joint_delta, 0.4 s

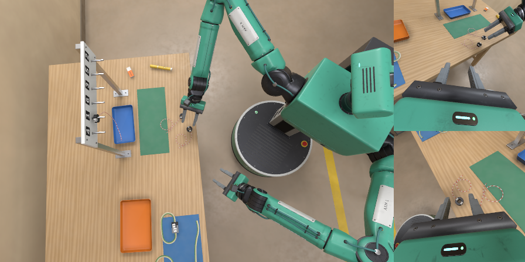R joints 48 118 -86 135 -123 6 24, 370 -482 85, 69 22 -69, 31 -95 0, 46. L joints 109 7 -118 100 124 -11 159, 506 -216 165, 1 -79 -61, -100 -1 -1, 46. Torso joints 582. Camera 568 -289 1261, -15 -11 -98, -58 82 0

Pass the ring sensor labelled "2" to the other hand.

R593456393479420524529500 L500501500501500500500500
